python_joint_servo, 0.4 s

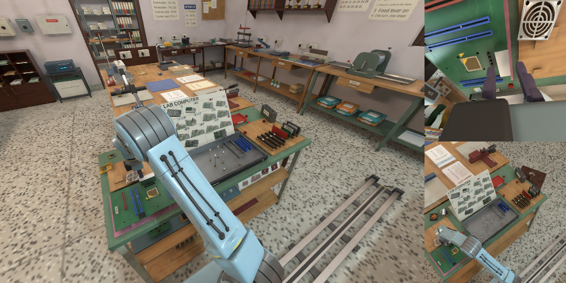R joints -23 40 -11 91 -7 58 -97, 599 150 94, 1 0 -100, 100 0 1, 33. Torso joints 446. Base. Camera 13 139 667, 67 -41 -62, -52 -85 0
arm.servo_j([-0.394, 0.695, -0.187, 1.588, -0.122, 1.014, -1.687])
arm.gripper.move(0.033)
torso.move(0.446)
base.move(0.000, 0.000, 0.000)

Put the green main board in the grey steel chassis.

arm.servo_j([-0.404, 0.724, -0.206, 1.604, -0.075, 0.967, -1.692])
